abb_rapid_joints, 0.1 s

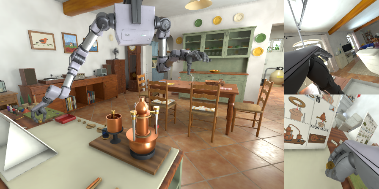R joints -32 38 62 -6 -37 113, 114 -691 71, 0 -1 -100, 2 -100 1, 20, tips 15 29 124, 22 64 125, 5 64 125, -12 41 57, -27 39 52. L joints -20 6 135 11 -35 12, 457 249 426, 66 -26 -71, -75 -13 -65, 96, tips 15 12 123, 26 -105 124, 5 -106 125, -16 -106 122, -40 -102 103. Torso joints 706. Base. Camera 1134 -213 467, -94 23 -25, 24 97 -1
T_ROB_R: MoveAbsJ [-31.7,38.0,62.0,-6.3,-36.7,113.0], vmax, fine, tool0;
T_ROB_R: g_MoveTo 19.6;
T_ROB_R: Set_thumb [14.8,29.0,124.0];
T_ROB_R: Set_index [21.9,63.6,125.4];
T_ROB_R: Set_middle [5.0,63.6,124.8];
T_ROB_R: Set_ring [-11.6,41.3,57.3];
T_ROB_R: Set_little [-27.4,38.7,52.1];
T_ROB_L: MoveAbsJ [-20.0,6.0,134.7,11.5,-34.6,11.8], vmax, fine, tool0;
T_ROB_L: g_MoveTo 96.0;
T_ROB_L: Set_thumb [15.0,12.0,123.1];
T_ROB_L: Set_index [25.9,-105.4,124.4];
T_ROB_L: Set_middle [5.0,-106.2,125.3];
T_ROB_L: Set_ring [-16.1,-106.3,121.7];
T_ROB_L: Set_little [-39.7,-102.0,103.2];
Set_torso [706.0];
Set_base [0.0,0.0,0.0];

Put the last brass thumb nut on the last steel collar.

T_ROB_R: MoveAbsJ [-39.6,44.4,75.8,-2.2,-41.7,113.2], vmax, fine, tool0;
T_ROB_R: g_MoveTo 4.7;
T_ROB_R: Set_thumb [16.0,39.6,121.1];
T_ROB_R: Set_index [21.0,56.8,123.5];
T_ROB_R: Set_middle [5.0,59.4,123.4];
T_ROB_R: Set_ring [-11.5,41.7,56.4];
T_ROB_R: Set_little [-27.3,39.1,51.4];
T_ROB_L: MoveAbsJ [-19.9,6.0,134.7,11.4,-34.6,11.8], vmax, fine, tool0;
